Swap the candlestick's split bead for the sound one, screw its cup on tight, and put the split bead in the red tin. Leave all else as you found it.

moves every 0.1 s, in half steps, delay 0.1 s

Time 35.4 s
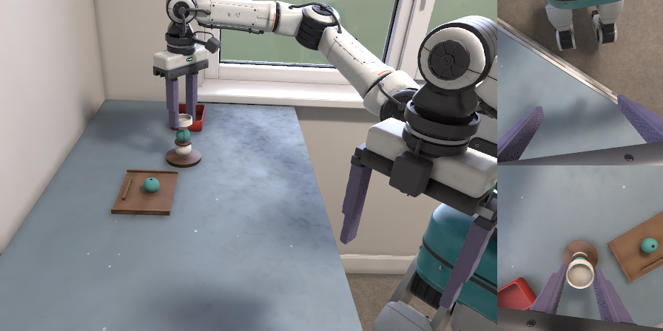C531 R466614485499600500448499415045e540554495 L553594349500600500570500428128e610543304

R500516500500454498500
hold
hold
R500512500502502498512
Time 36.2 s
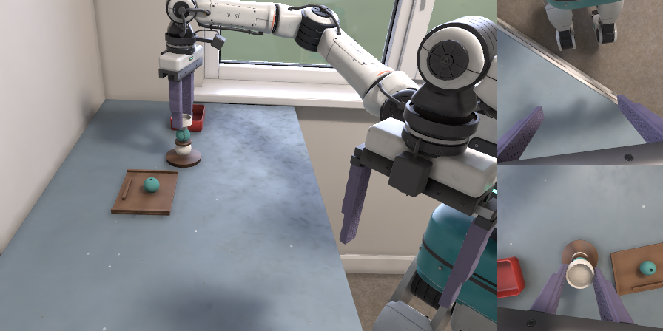C531 R466614485499600500468499405051e540555496 L553594349500600500570500428128e610543304

R502496500500594498500
R502496500500610500500
R500500502500612500500
R500500500500612500500
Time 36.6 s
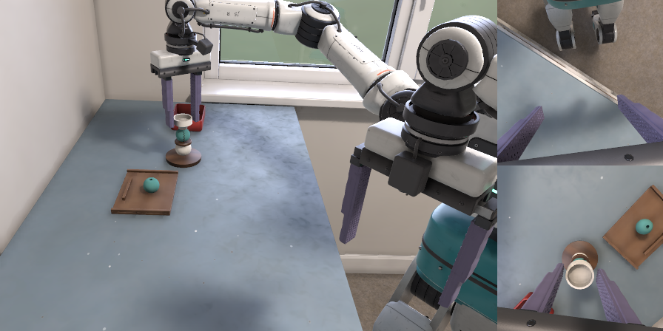C531 R466614485500600500414500449057e540553495 L553594349500600500570500428128e610543304

R500500500500614500500
R500500500500614500500
R500500500500612500500
R498500500500612502500
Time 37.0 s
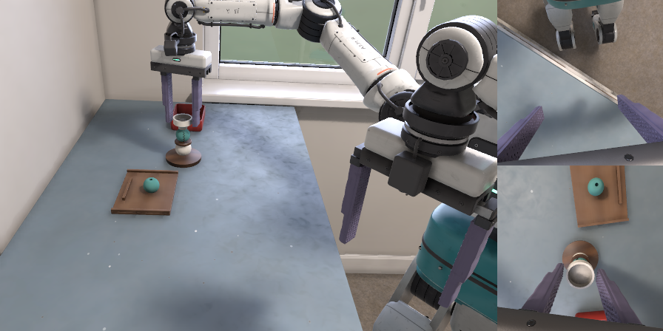C531 R466614485500600500406500533057e540549493 L553594349500600500570500428128e610543304

R500500500500612502500
R500500500500612500500
R500500500500612500500
R500500500500612502500
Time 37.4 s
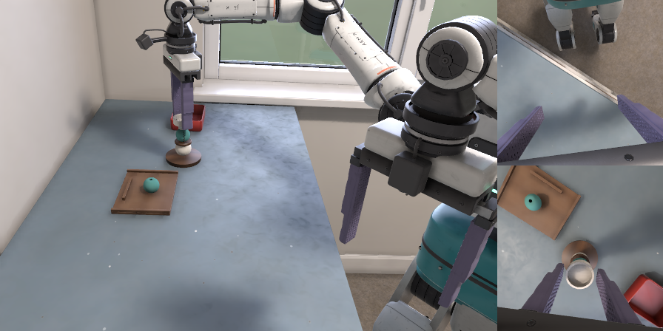C531 R466614485500600500464500593057e541544491 L553594349500600500570500428128e610543304

R500500500500612502500
R500500500498612500500
R500500500498604500500e498484488
R500500500500564500500
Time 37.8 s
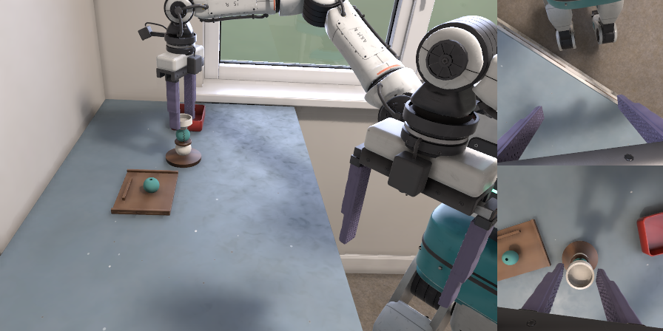C531 R466614485500600500548500588057e541539487 L553594349500600500570500428128e610543304

R500500500500522500500
hold
hold
R500500500500498500460
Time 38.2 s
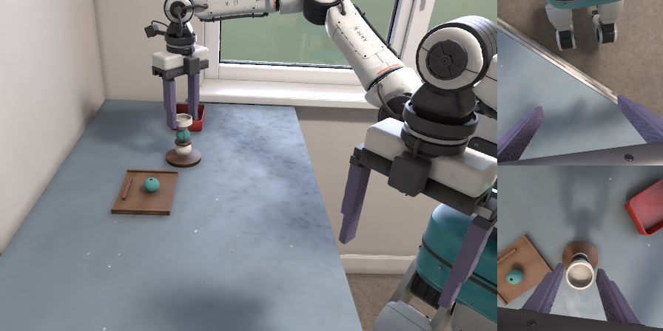C531 R466614485500600500564500577057e541538486 L553594349500600500570500428128e610543304

R500500498500496500460
R500500498500496500460
R502500500500492500460
R500500500500486500490
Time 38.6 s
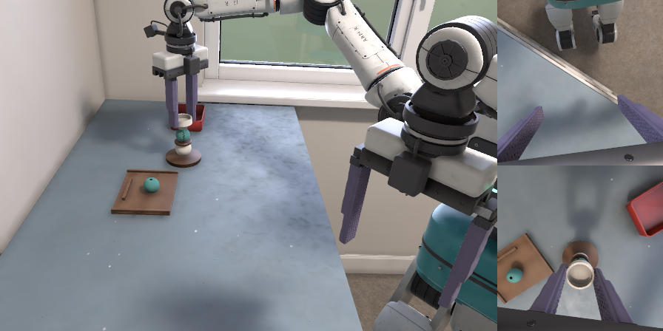C531 R466614485500600500562500579045e541538486 L553594349500600500570500428128e610543304

R500504500500472500490
R500510500500458500490
R502516500500436500500
R502518500502418498500
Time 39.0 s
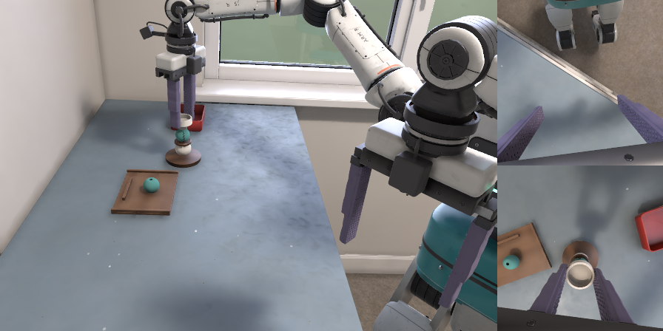C531 R466614485499600500539501592045e541539488 L553594349500600500570500428128e610543304

R502518500502412498500
R502518500500410498500
R502518500502408498500
R502518500502410498500
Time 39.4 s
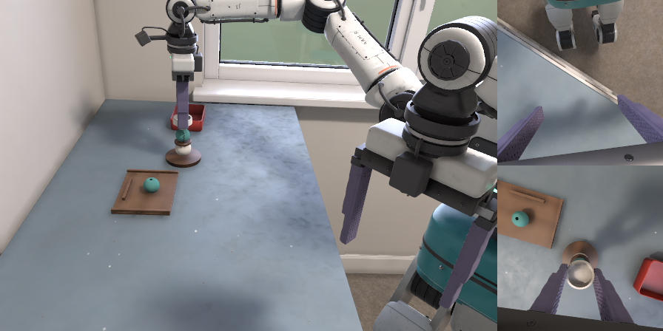C531 R466614485499600500473500596045e541543491 L553594349500600500570500428128e610543304

R502518500502410498500
R502516500502408498500
R502516500502408498500
R500518500502410498500
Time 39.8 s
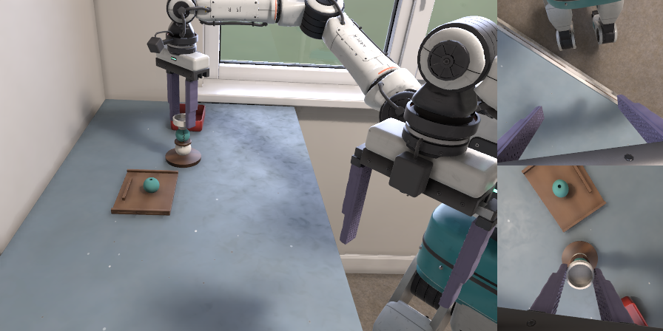C531 R466614485499600500417499556045e541547493 L553594349500600500570500428128e610543304

R500516500502410498500
R502516500502410498500
R502516500502410498500
R500516500502408498500
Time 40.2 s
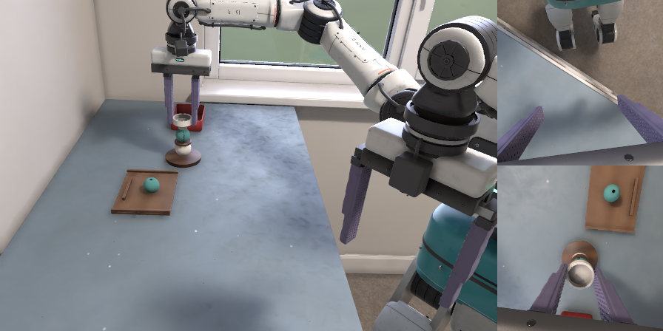C531 R466614485499600500400499500045e541551494 L553594349500600500570500428128e610543304

R500516500502408498500
R500516500500410498500
R502516500500410498500
R500516500502410498500
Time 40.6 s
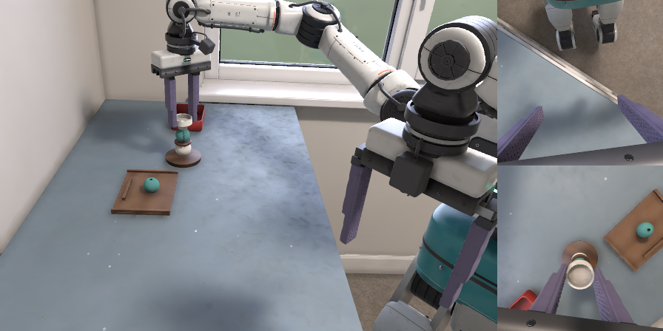C531 R466614485499600500429499430045e540553495 L553594349500600500570500428128e610543304

R500516500502408498500
R500516500500420498500
R502516500502456498500
R500516500502486498500
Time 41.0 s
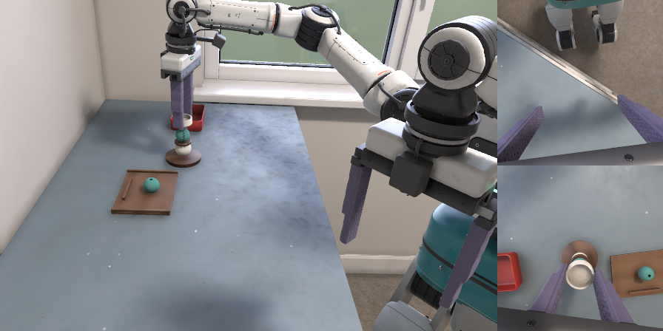C531 R466614485499600500482499402045e540555496 L553594349500600500570500428128e610543304

hold
hold
R500512500
R500504500
R500492500
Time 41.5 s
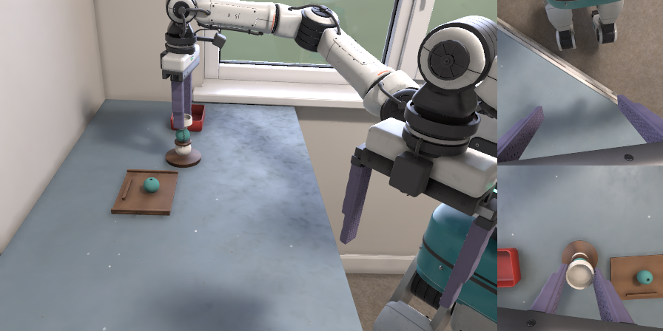C531 R466614485500600500484500401045e540556496 L553594349500600500570500428128e610543304

R500478500500500500500
R502470500
R502470500
R500478500
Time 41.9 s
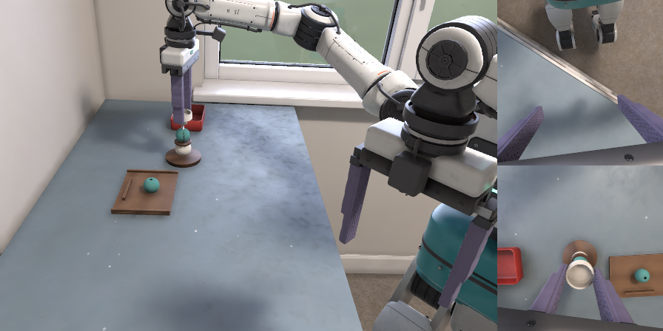C531 R466610485500600500484500401045e540555495 L553594349500600500570500428128e610543304

R500486500
R500494500
hold
hold
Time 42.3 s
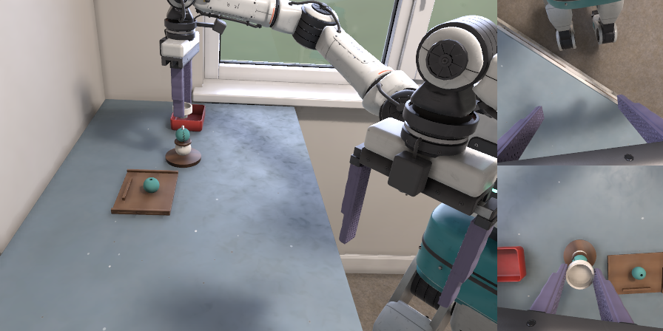C531 R466606485500600500484500401045e539554495 L553594349500600500570500428128e610543304

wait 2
R507500509
R518500524500502500500
R530498542500506500500
R543500558500510500500
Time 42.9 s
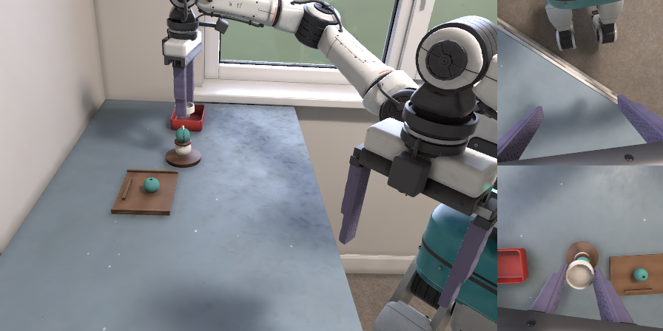C531 R468606487500600500484500401045e541553496 L552594349500600500570500428128e610543304

R550510564500512500500
R550520564500514498500
R537542549502514498500
R525562533502514500500
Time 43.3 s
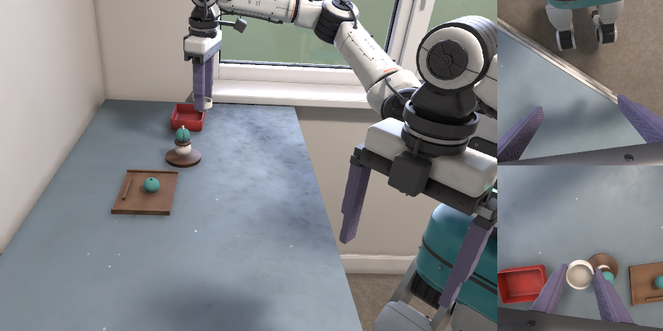C531 R477608499499600500476499403045e553552501 L553594349500600500570500428128e610543304

R513574518502516500500
R505576505500516500500
R500572500500514500500
R500562500500514500500
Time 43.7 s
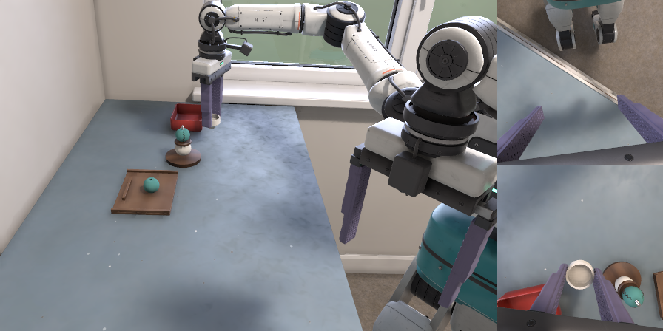C531 R482622506500600500465500406045e557554503 L553594349500600500570500428128e610543304

R500546500500514500500
R500530500500512500500
R498518500
R500510500500502500500
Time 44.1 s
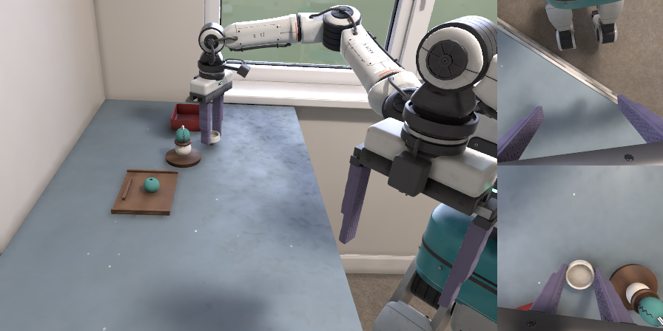C531 R482635505500600500454500411045e556556504 L553594349500600500570500428128e610543304

R500504500
hold
hold
R500502500500500500500
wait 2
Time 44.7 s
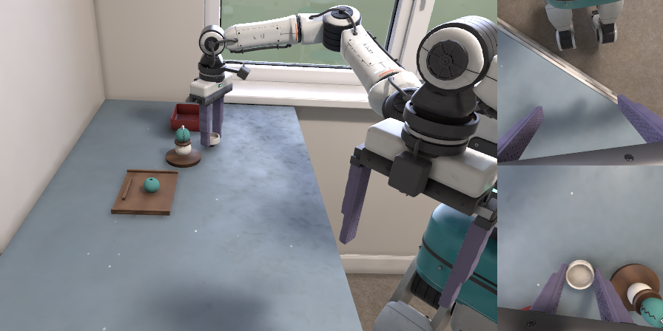C531 R482636505500600500453500412045e556556504 L553594349500600500570500428128e610543304

hold
R500500500
hold
hold
hold
R500500500500500500517
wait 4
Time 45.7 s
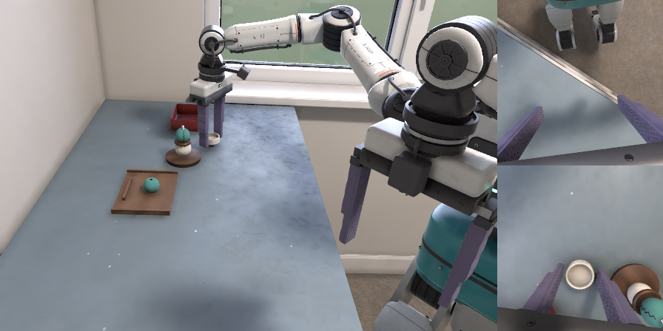C531 R482636505500600500453500412062e556556504 L553594349500600500570500428128e610543304

hold
R500498500
R500490502
R500476502
R500452500
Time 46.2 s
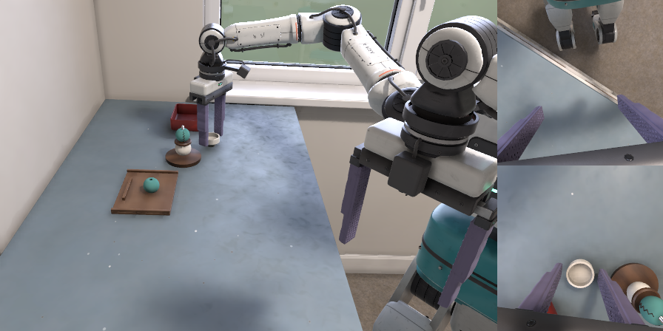C531 R482634506500600500453500412062e556556504 L553594349500600500570500428128e610543304

R500432498500498500500
R497424494500494500500
R490426487500490500500
R476442471500488500500
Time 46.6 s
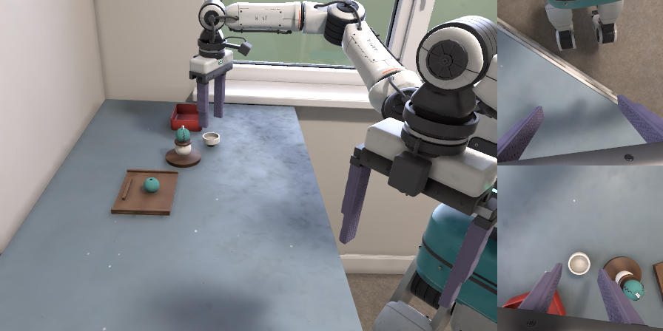C531 R481619505500600500456500410062e557553503 L553594349500600500570500428128e610543304

R465462453500488498500
R457484444500488498500
R455498444500490500500
R458504447500490500500
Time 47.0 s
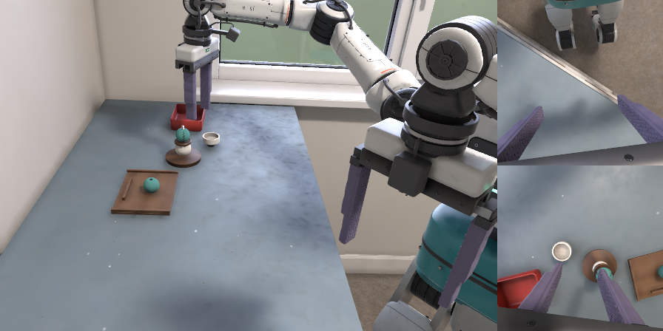C531 R473612494501600500465500407062e549552499 L553594349500600500570500428128e610543304

R465502457500492500500
R475502469
R485502482
hold
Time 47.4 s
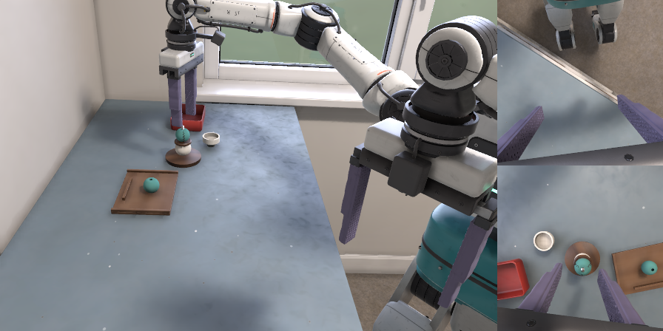C531 R466612486501600500469501405062e540555496 L553594349500600500570500428128e610543304

hold
R500502500
R500514498500498502500
R500528498
R500542498
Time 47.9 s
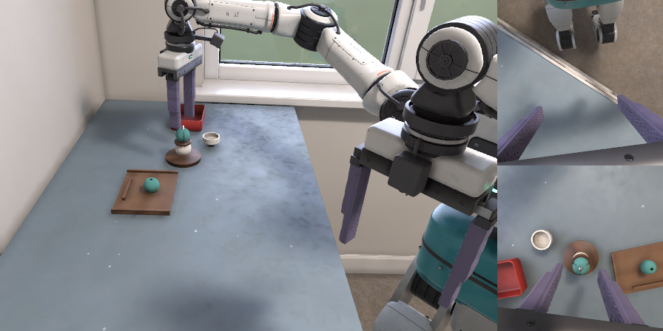C531 R466613485500600500469500405062e540555496 L553594349500600500570500428128e610543304

R500548498498500500500
R500538500
R500522500
R500510498
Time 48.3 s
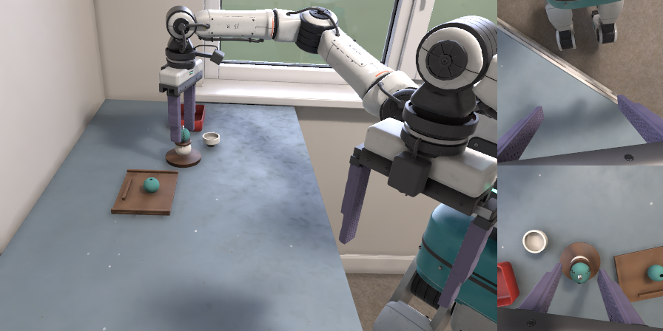C531 R466623485500600500469500405062e540557497 L552594349500600500570500428128e610543304

hold
hold
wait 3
R498500500
hold
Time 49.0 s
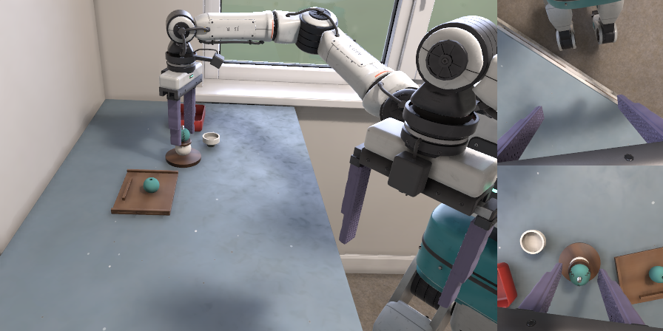C531 R466624485500600500469500405062e540557497 L553594349500600500570500428128e610543304

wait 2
R500500500500500500460
R500500500500500500460
R500500500500500500460
hold
R500500500500500500460
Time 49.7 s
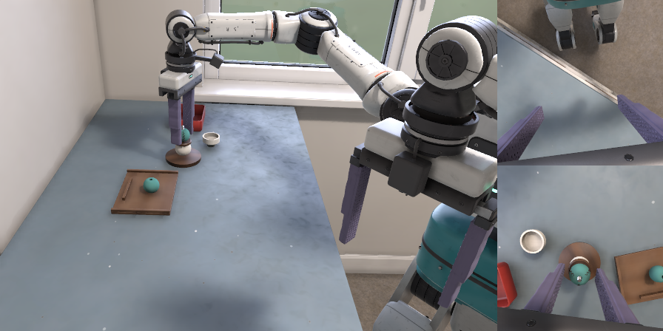C531 R466624485500600500469500405043e540557496 L553594349500600500570500428128e610543304

R500500500500500500466
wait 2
R500494500
R500486500
R500470500
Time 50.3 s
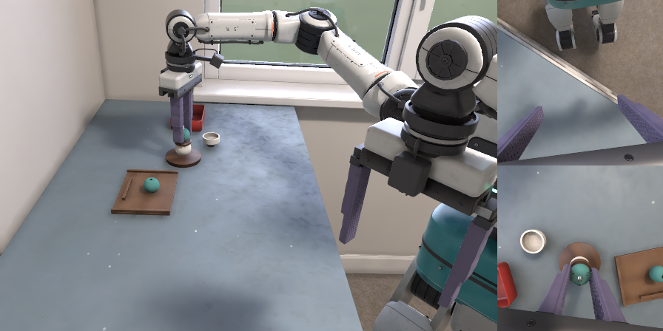C531 R466624485500600500469500405033e540557496 L553594349500600500570500428128e610543304

R500452500
R500440502
R499434506e493494493
R499444518500512500500e493494493
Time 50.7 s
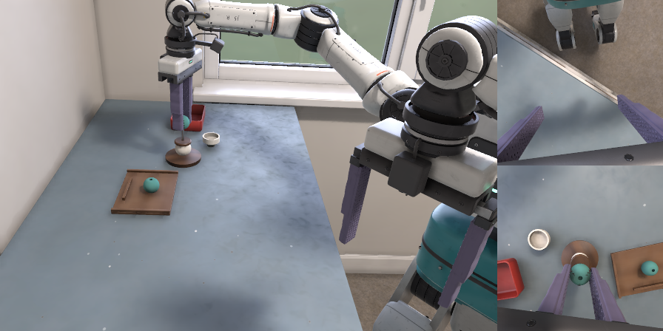C531 R466614485499600500469499405033e540555496 L553594349500600500570500428128e610543304

R498462531500532502500e504492497
R498478545501556504500
R496492555501578506500
R494502559501592508500
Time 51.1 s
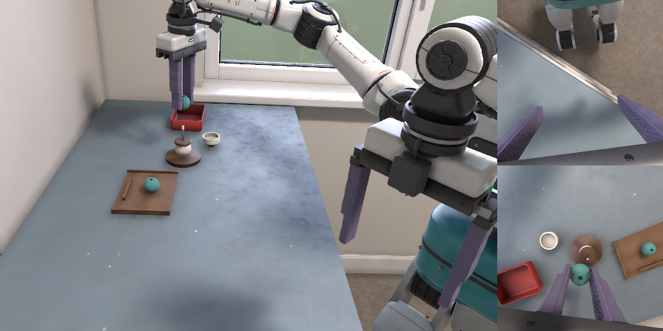C531 R465604492498600500447499415033e540553495 L553594349500600500570500428128e610543304

R494506559499596508500
R497508561497596508500
R497508561496596511500
R495506561496596511500
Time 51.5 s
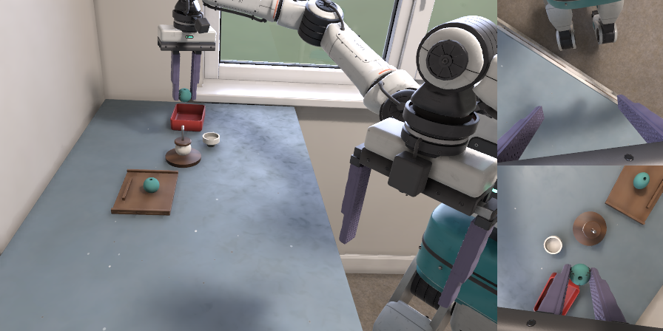C531 R464605503494600502407495463033e542552496 L553594349500600500570500428128e610543304

R495506561493594509500
R494508559491594509500
R494508559492596511500
R497508561492596511500
